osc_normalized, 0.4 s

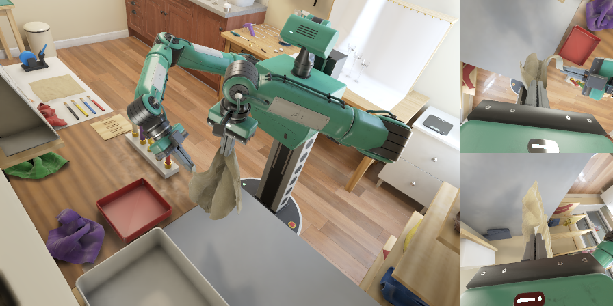R 642 47 1111, -28 67 -69, -94 -33 7, 2. L 610 149 1235, -4 -6 -100, 24 -97 5, 2. Base. Camera 1036 499 1727, -58 -46 -67, -71 69 14

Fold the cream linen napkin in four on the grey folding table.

[-0.078, 0.021, 0.061, -0.200, -0.055, -0.087, 1.00, -0.025, 0.139, -0.081, -0.023, 0.036, 0.396, 1.00, 0.000, 0.000, 0.000]
